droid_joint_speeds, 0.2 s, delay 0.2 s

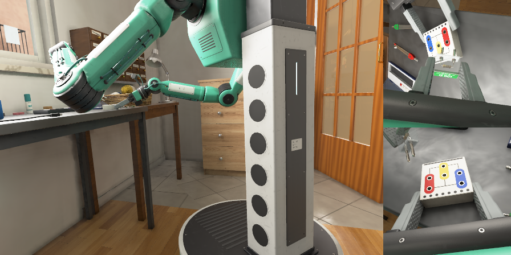R joints 38 -13 -62 74 -141 40 -14, 544 363 775, 23 87 -44, 97 -26 0, 69. L joints 1 45 24 107 83 -97 50, 517 451 838, 31 -56 -77, -56 55 -62, 35. Torso joints 549. Camera -562 540 806, 88 -46 -15, -47 -88 -5

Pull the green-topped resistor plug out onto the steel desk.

[0.00, 0.00, 0.00, 0.00, 0.00, -0.01, -0.01, 0.46, -0.04, 0.15, -0.10, -0.26, 0.35, 0.05, 0.49, 0.77, 0.003]
